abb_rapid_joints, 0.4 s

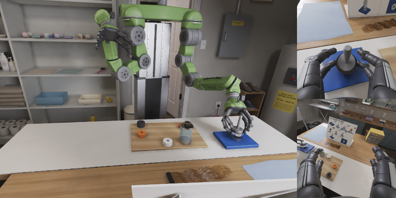R joints 67 -21 78 113 131 -150 131, 378 -344 411, 89 11 -45, 19 -97 15, 126, tips 18 -74 147, 18 74 147, -18 74 147, -18 -74 147. L joints 7 -15 51 71 47 -76 79, 641 167 69, 70 -31 -64, -40 -92 1, 50, tips 18 33 147, 18 -33 147, -18 -34 146, -18 35 147. Torso joints 724. Base. Camera 1125 -434 468, -88 29 -38, 30 95 3
T_ROB_R: MoveAbsJ [66.9,-21.4,78.2,113.1,131.0,-150.0,131.4], vmax, fine, tool0;
T_ROB_R: g_MoveTo 126.1;
T_ROB_R: Set_thumb [18.4,-73.9,146.7];
T_ROB_R: Set_index [18.4,73.7,146.7];
T_ROB_R: Set_middle [-18.4,73.7,146.7];
T_ROB_R: Set_ring [-18.4,-73.7,146.7];
T_ROB_L: MoveAbsJ [6.9,-15.2,51.4,71.4,46.9,-75.7,79.2], vmax, fine, tool0;
T_ROB_L: g_MoveTo 49.7;
T_ROB_L: Set_thumb [18.4,33.0,146.7];
T_ROB_L: Set_index [18.4,-32.7,146.6];
T_ROB_L: Set_middle [-18.4,-34.1,146.5];
T_ROB_L: Set_ring [-18.4,34.6,146.7];
Set_torso [723.7];
Set_base [0.0,0.0,0.0];

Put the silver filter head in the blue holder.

T_ROB_R: Set_index [18.4,73.6,146.7];
T_ROB_R: Set_middle [-18.4,73.6,146.7];
T_ROB_R: Set_ring [-18.4,-73.6,146.7];
T_ROB_L: MoveAbsJ [7.0,-14.9,50.4,70.7,46.7,-74.2,77.9], vmax, fine, tool0;
T_ROB_L: g_MoveTo 50.1;
T_ROB_L: Set_thumb [18.4,33.2,146.8];
T_ROB_L: Set_index [18.4,-32.7,146.4];
T_ROB_L: Set_middle [-18.4,-22.1,144.5];
T_ROB_L: Set_ring [-18.4,21.5,143.7];
Set_base [0.0,-0.1,0.0];
